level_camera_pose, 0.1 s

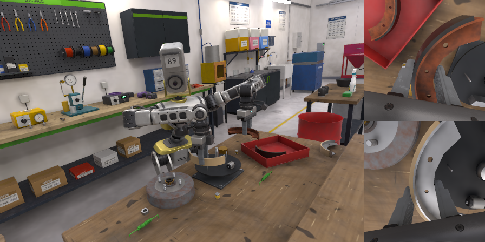R 49 430 844, -1 100 0, 46 1 89, 32. L 292 400 1053, -1 100 -1, -70 -1 -71, 32. Base. Camera 567, -3 28 96, 99 10 0
R512608461499600500546501589032 L573600513499600499430499429032 B500500500

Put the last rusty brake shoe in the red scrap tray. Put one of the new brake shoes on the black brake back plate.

R515608469499600500566501575021 L585602518499600499430499428000
